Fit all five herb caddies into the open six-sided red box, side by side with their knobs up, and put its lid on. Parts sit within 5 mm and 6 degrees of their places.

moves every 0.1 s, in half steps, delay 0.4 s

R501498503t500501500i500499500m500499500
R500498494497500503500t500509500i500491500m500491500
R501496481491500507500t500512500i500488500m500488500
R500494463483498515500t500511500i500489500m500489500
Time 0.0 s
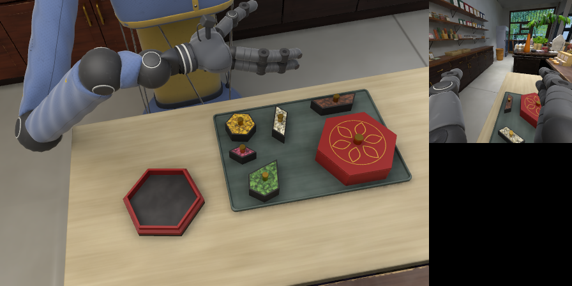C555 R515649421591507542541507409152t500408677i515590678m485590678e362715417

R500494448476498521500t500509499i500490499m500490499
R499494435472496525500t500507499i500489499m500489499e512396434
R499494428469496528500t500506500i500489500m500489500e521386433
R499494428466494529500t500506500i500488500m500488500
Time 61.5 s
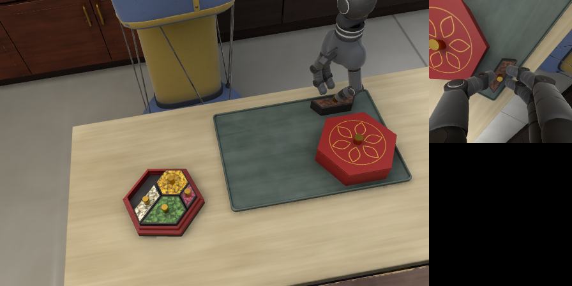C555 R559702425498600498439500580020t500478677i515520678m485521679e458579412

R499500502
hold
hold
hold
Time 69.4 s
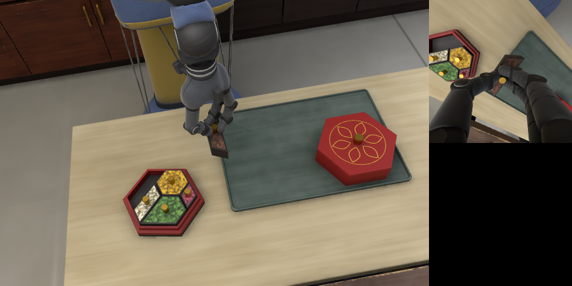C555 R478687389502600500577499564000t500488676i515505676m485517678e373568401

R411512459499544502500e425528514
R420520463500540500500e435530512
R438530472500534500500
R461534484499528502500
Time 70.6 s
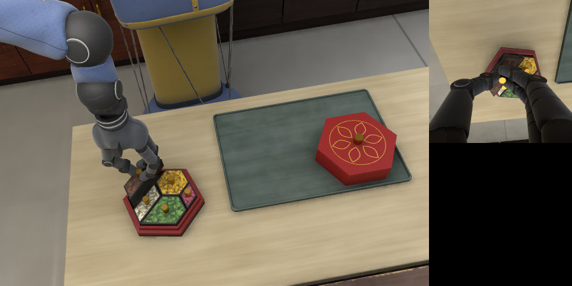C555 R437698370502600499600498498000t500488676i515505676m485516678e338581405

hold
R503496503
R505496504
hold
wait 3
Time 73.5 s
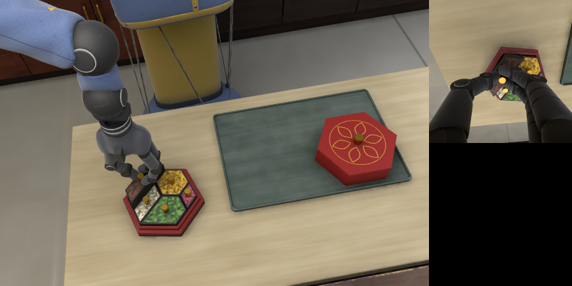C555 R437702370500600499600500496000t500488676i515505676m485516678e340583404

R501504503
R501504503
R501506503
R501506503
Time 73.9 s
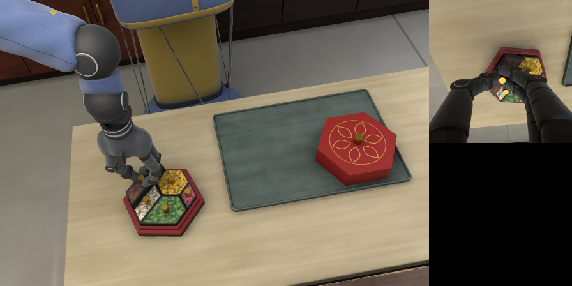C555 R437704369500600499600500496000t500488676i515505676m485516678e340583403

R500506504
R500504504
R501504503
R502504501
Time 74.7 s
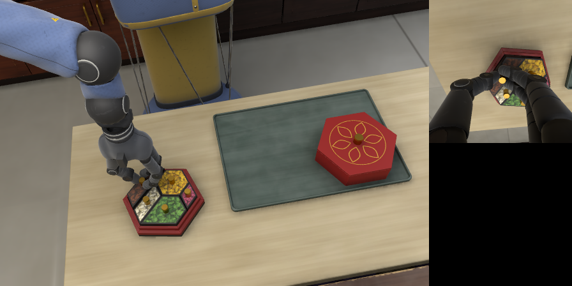C555 R437707370501600499600499496000t500488676i515505676m485516678e340585403

R501504503
R501496503
hold
hold
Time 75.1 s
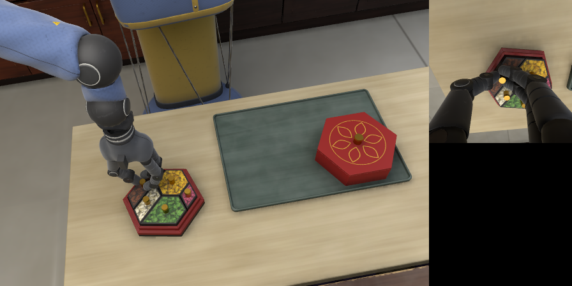C555 R437709370501600499600499496000t500488676i515505676m485516678e340586402

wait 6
Rt500502499m500495498
Rt500501500m500499500
Rt500498500i500502500m500502500
Rt500497500i500503500m500503500
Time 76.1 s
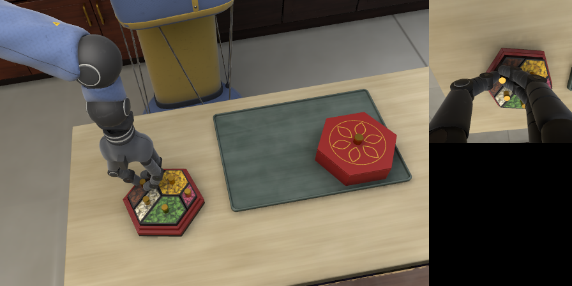C555 R437709370501600499600499496001t500487676i515505676m485516678e340586402

Rt500496500i500505500m500504500
Rt500492500i500512501m500508500
Rt500491500i500514502m500508500
Ri500513502m500504500
Rt500496500m500499500
Rm500498500
R501490503
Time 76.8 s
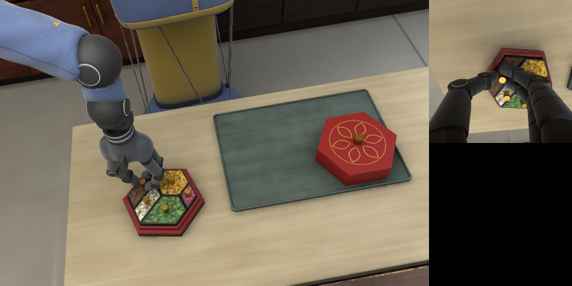C555 R437709370501600499600499496010t500483676i515510676m485521678e340586402

R501476503i500501500
R507460503
R520448504
R546452508499498502500
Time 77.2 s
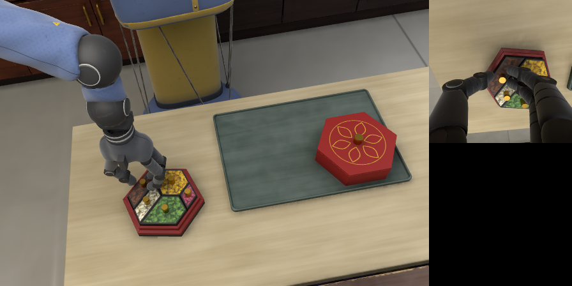C555 R437709370501600499600499496025t500476676i515522678m485524678e340586402

R578464515e568476482
R603480519500496500500e588482476
R611488520500494500500e595490474
R609494519500494500500e595500474
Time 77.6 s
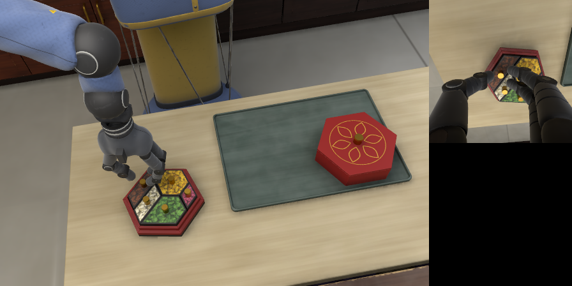C555 R438702370501600499600499496026t500475676i515523678m485524678e340583403

R606494520500496500500e593502478
R606496520500496500500e595504481
R606498520500496500500e597506484
R609498519501496498500e596506488
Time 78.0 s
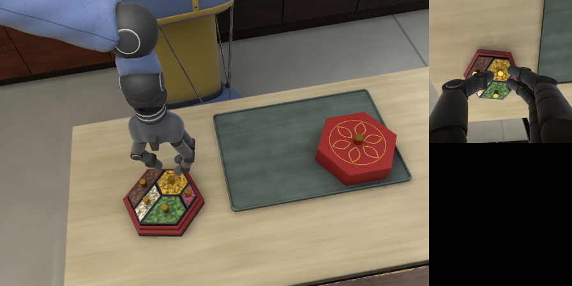C555 R457697373500600499600500499026t500475676i515523678m485524678e358579399

R609498519501496498500e596508492
R608498521500494500500e599508495
R608500521e602510499
R608498521498496499500e599510502
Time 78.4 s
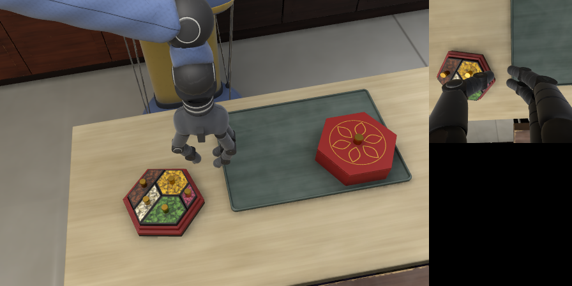C555 R480697376499600499600501502026t500475676i515523678m485524678e379578395

R607498518499496497500e597512505
R607498518499494497500e598512510
R609498519e602512516
R608498521500496500500e602514520
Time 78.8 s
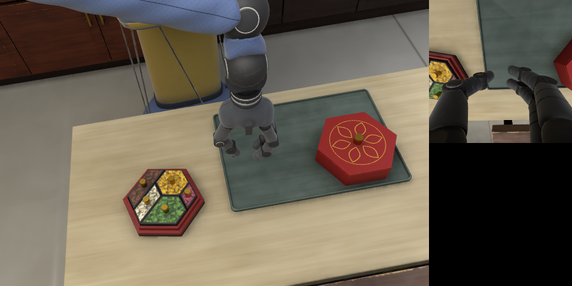C555 R503697380499600500600501506026t500475676i515523678m485524678e401579395

R608498521500496500500e604510526
R606500520498494499500e609490540
R606500520e608488547
R603498518498496499500e601504544
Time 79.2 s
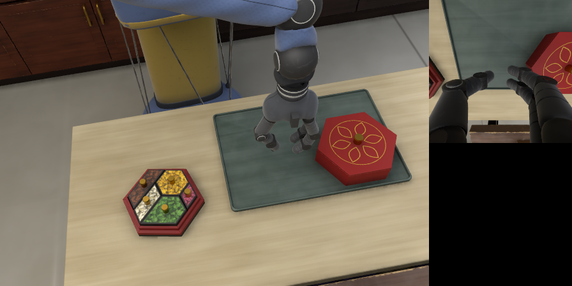C555 R525697383500600500600500509026t500475676i515523678m485524678e422580397

R593498517499496497500e589516537
R578500515499496497500
R560500512
R538502507
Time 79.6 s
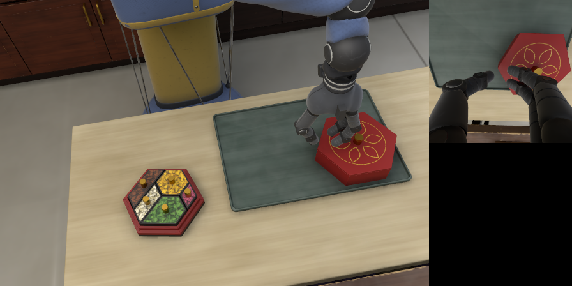C555 R548697387499600500599501512026t500475676i515523678m485524678e445579405

R516506504
R503508503
R497504501
R497500501500498500500
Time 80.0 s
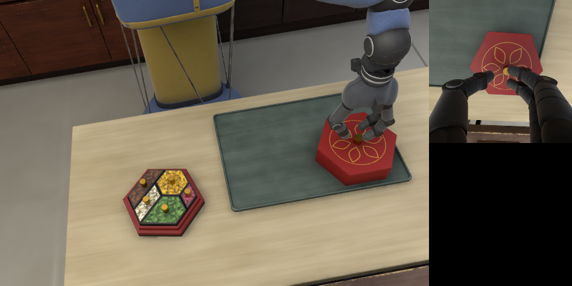C555 R565697389499600500599501514026t500475676i515523678m485524678e461582413

hold
R501498503500500500500
hold
hold
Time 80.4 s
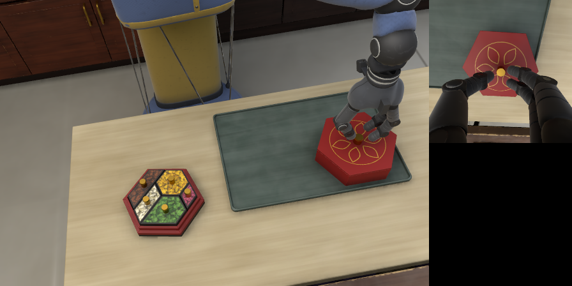C555 R567699390500600500599500514026t500475676i515523678m485524678e464583413

hold
R497498501
R496498500
hold
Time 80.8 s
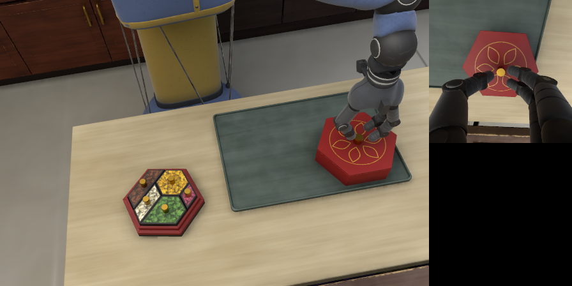C555 R567699390500600500599501515026t500475676i515523678m485524678e464583413

hold
hold
R498498504
R495500502
R495502502
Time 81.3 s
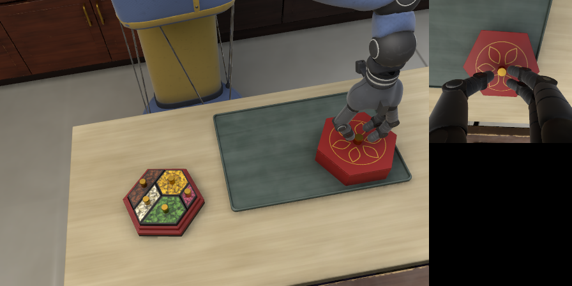C555 R567699389500600500599500515026t500475676i515523678m485524678e463583413

R497506501
R499508502
R499510502
R498510504
R498510504
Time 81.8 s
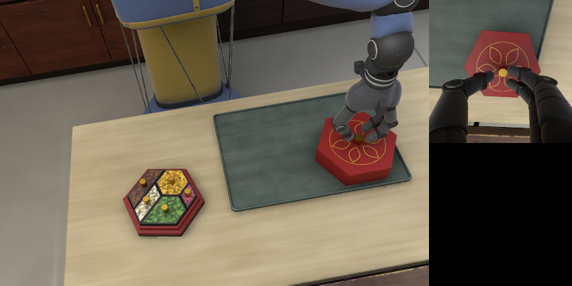C555 R566700389500600500599500515026t500475676i515523678m485524678e463584413

R499508502
R499508502
R499508502
R499508502
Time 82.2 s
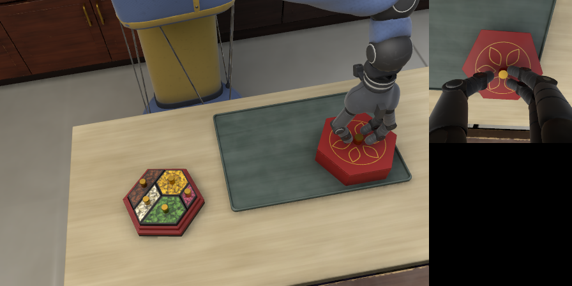C555 R566703390499600500599501515026t500475676i515523678m485524678e463585412

R499506502
R499504502
R499498502
hold
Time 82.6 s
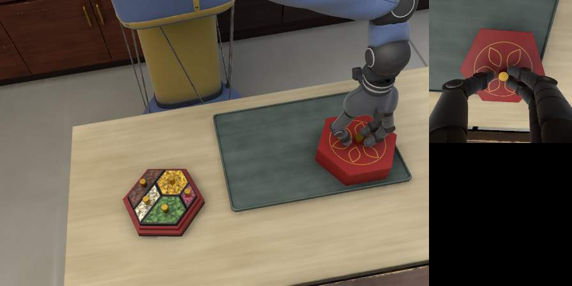C555 R566705389499600500599501515026t500475676i515523678m485524678e463587412

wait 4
R499496502
hold
hold
hold
Rt500504500i500496500m500495500
hold
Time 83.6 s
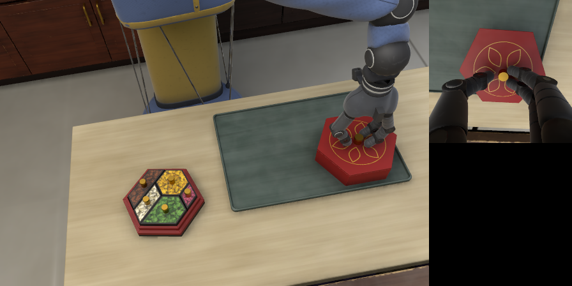C555 R566705389500600500599500515026t500475676i515523678m485524678e463587411

Rt500504500i500496500m500494500
Rt500504500i500501500m500494500
Rt500504500i500501500m500494500
Rt500504500m500494500
Rt500504500m500494500
Rt500504500m500494499
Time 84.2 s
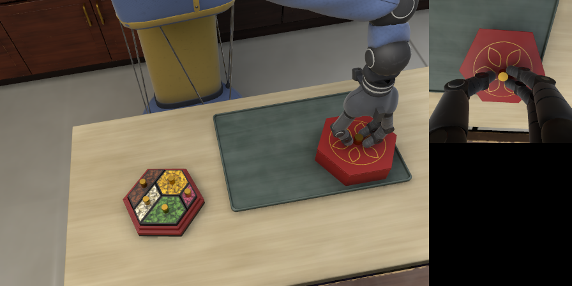C555 R566705389500600500599501515018t500479676i515521678m485519678e463587411

Rt500499500m500493499
Rt500502499i500498499m500497498
Rt500506497i500494498m500495497
Rt500511495i500491497m500493496
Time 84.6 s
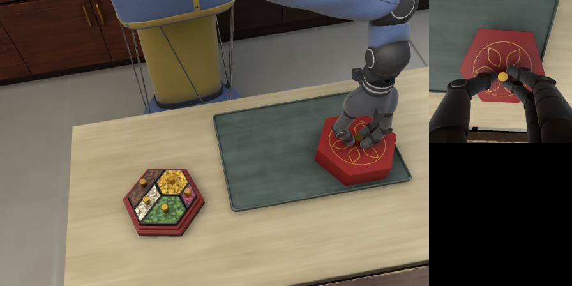C555 R566705389500600500599501515012t500483676i515521678m485514679e463587411

R499488502t500511496m500493497
R499474502t500506498i500494498m500497499
R491454501i500493498m500499500
R479438498500502500500
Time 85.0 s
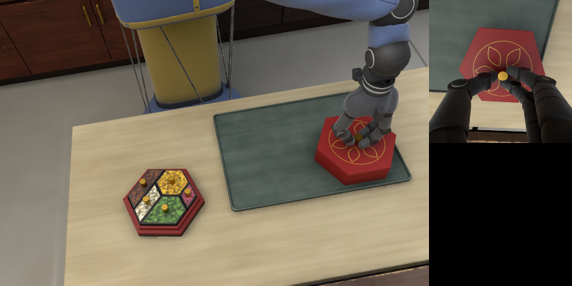C555 R566705389499600500599501515009t500484676i515521678m485510678e463587411

R456432491500504500500t500506498i500492498
R427436483500504500500t500508497i500491497m500497499e430458480
R403448478500504500500i500490497e408460471
R393464476502504501500t500509496e401472468
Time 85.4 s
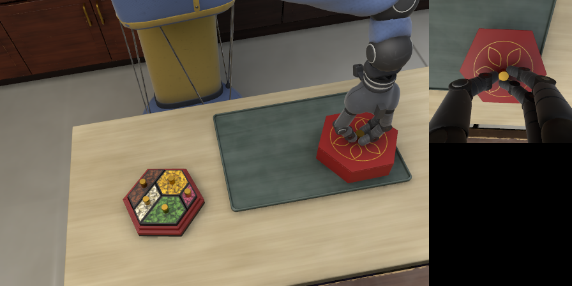C555 R566701389500600500599501515005t500486676i515521678m485507676e462584412

R390478474502506501500i500489496m500496498e398480469
R388488473502506501500e397486471
R388492473e399492473
R388496473501504503500e400496476
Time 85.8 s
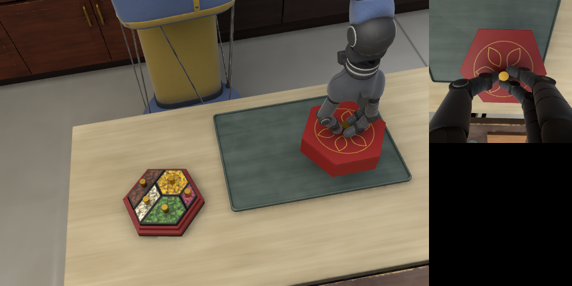C555 R552688386500600499599500512005t500486676i515521678m485507677e447575408

R390498474501506503500e402498481
R390498474499506502500e402496486
R390498474500504500500i500489496m500497499e402498490
R391496475502504501500e404500493
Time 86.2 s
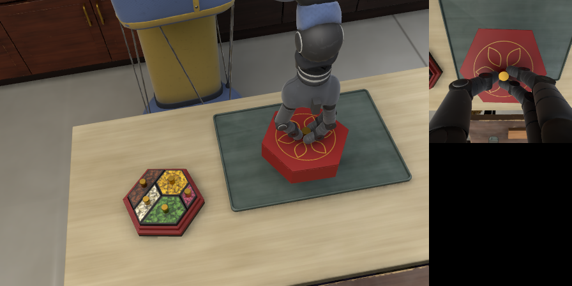C555 R528686380500600500600500509005t500486676i515521678m485506676e424571402

R391496477501506503500e406500498
R391496475501506503500e407502501
R390498474499504502500e405504504
R390498474499504502500e406504507
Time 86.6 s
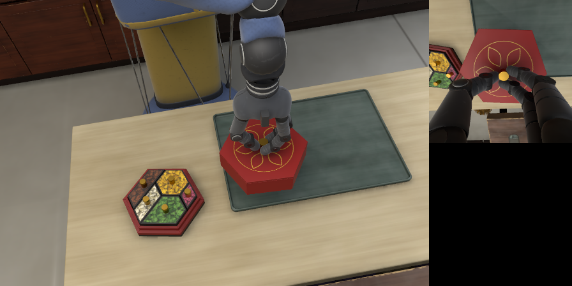C555 R505686374500600499600500505004t500486676i515521678m485506676e402569399

R391500475499506502500m500498500e409506510
R390502474502506501500e410508513
R395508476502504501500e417512511
R408512477499504502500e429516510
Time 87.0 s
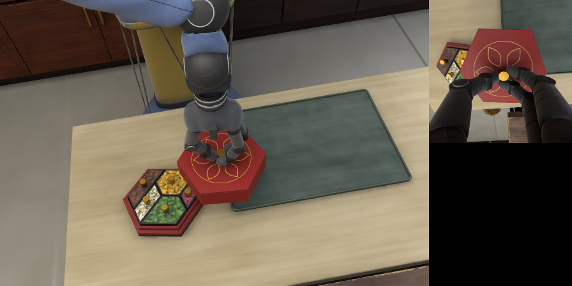C555 R481686369500600500600500501004t500486676i515521678m485506676e381569399

R434524486499504502500e451522504
R464536494e476526496
R487534499e495522491
R499524502
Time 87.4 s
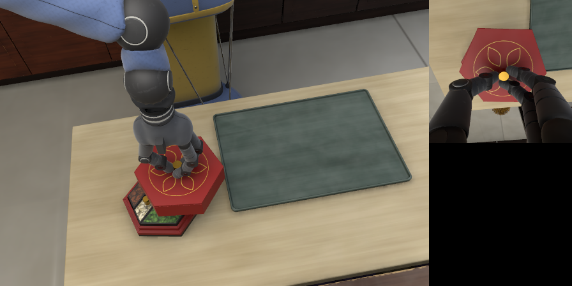C555 R458687363500600500600500498005t500486676i515520678m485507677e361570402

R501512503
R501504503
hold
hold
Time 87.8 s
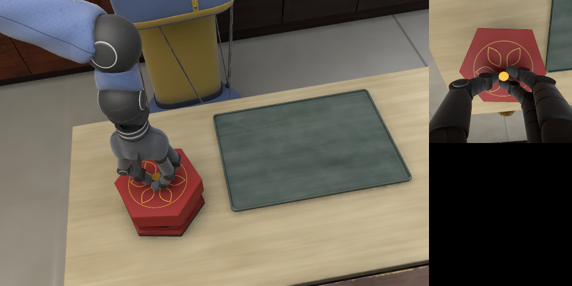C555 R448695361500600501600500496005t500486676i515520678m485507677e354574402

Rt500509496i500488496
hold
R504496502
R505496504
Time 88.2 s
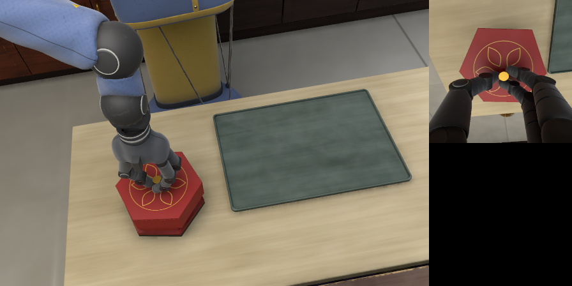C555 R448697361499600500600501496005t500486676i515520678m485507677e354576402

hold
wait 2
R500496500500504500500
R496496498500508500500
R494500498501508498500
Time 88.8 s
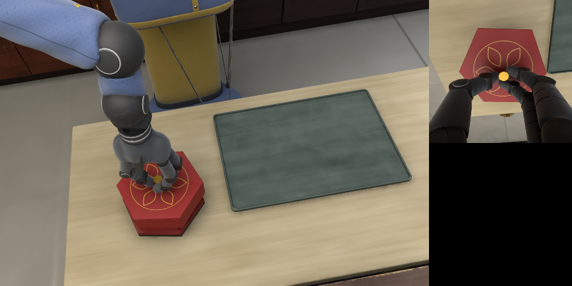C555 R448697361499600500600501496004t500486675i515520678m485507677e354576401

R496504498
R499506502
R501506503
R503506503
R501506503
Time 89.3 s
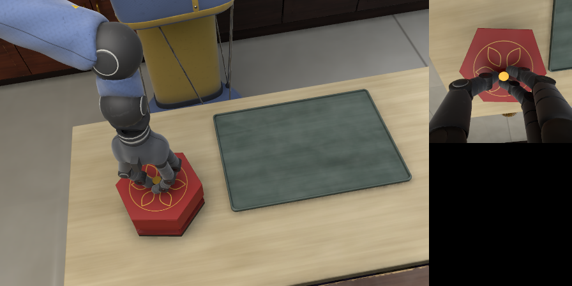C555 R447697360500600501600500492004t500487675i515520678m485507677e353576401

R501506503
R501506503
R501506503
R501504503
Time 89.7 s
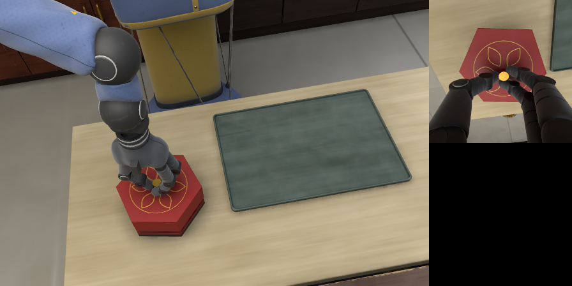C555 R447699360500600501600500492004t500487675i515520678m485507677e353578401

R501504503
R501504503
R501506503
R501510503t500509497i500487496m500499500
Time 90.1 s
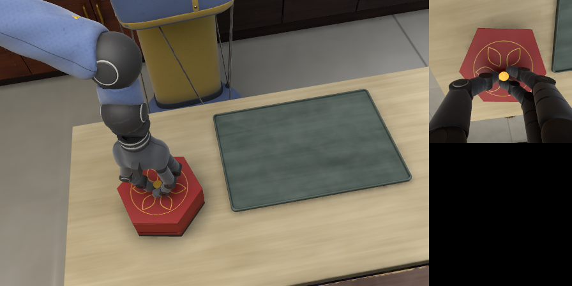C555 R447701360500600501600500492004t500487675i515520678m485507677e353579400

R502496501
hold
R501498503
hold
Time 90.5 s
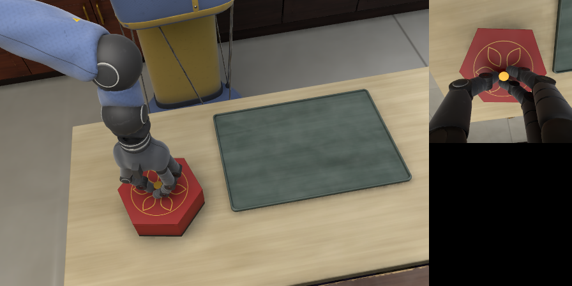C555 R447702360500600501600500492004t500487675i515520678m485506677e353580400

hold
hold
R501496503
hold
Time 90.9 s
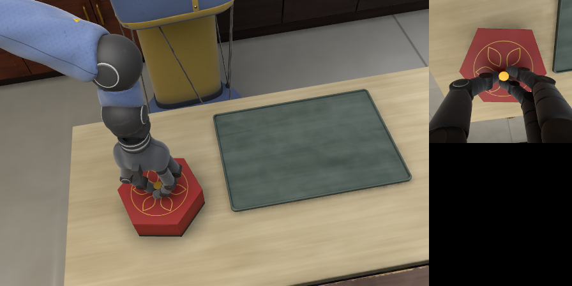C555 R447702360500600501600500492004t500487676i515520678m485507677e353580400

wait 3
R501498503t500505498i500492497
Rt500501500i500499500m500499500
Rt500499500i500501500m500501500
Rt500497500i500503500m500503500
Rt500496500i500503500m500504500
Rt500492500i500507500m500512500
Rt500481501i500517500m500519500
Rt500472500i500526499m500530499
Rt500461498i500533498m500534499
Rt500457496i500530499m500531501
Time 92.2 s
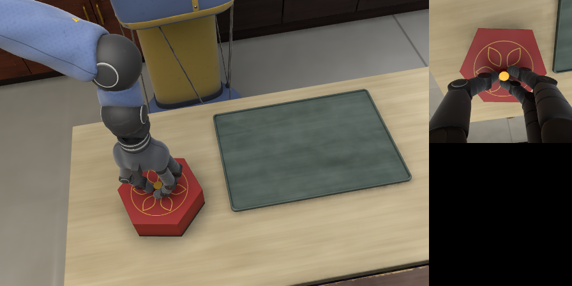C555 R447702360500600501600500492010t500484676i515524678m485509677e353580400

Rt500470497i500515500
Rt500495501i500502501
Rt500509503i500493501m500504500
Rt500512503m500501500
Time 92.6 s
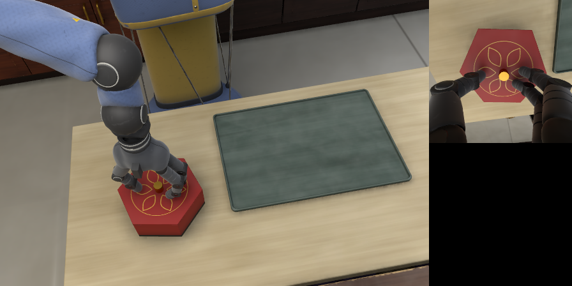C555 R447702360500600501600500492073t500451676i515552677m485541677e353580400

hold
Ri500497500
hold
Rt500497500
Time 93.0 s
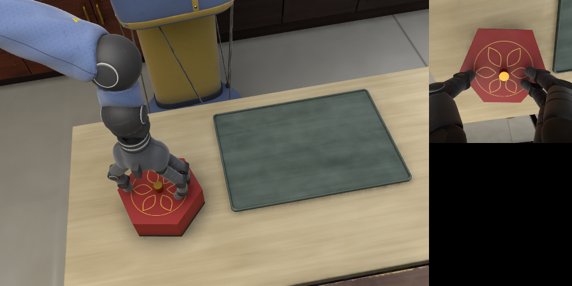C555 R447702360500600501600500492096t500438676i515559678m485556678e353580400

Rt500503500i500495500m500495500
Rt500508500i500492500m500492500
Rt500510500m500491500
R501498503499500502500t500499500i500503500m500502500
R501492503t500495500i500506500m500505500
R501480503m500507500
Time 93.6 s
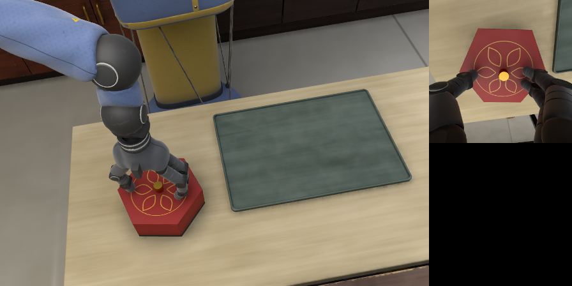C555 R447702360501600501600499492089t500443677i515553678m485555678e352580400

R503464503498500499500m500504500
R503450503493500497500m500501500
R500442504481500494500
R500434506465500490500m500499500e444468535
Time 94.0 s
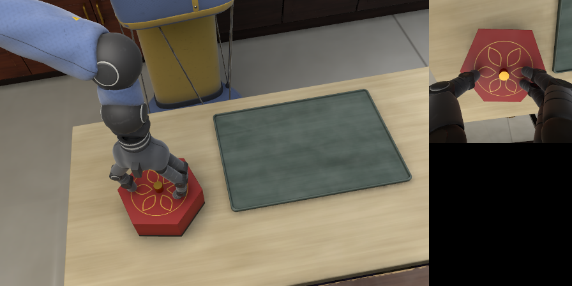C555 R447701360500600500600500492086t500445677i515554678m485554678e353580400

R498430510456500486500e431468543
R497430512452500485500e428476544
R499432513450500484500e431486541
R498434514450500484500e437490537
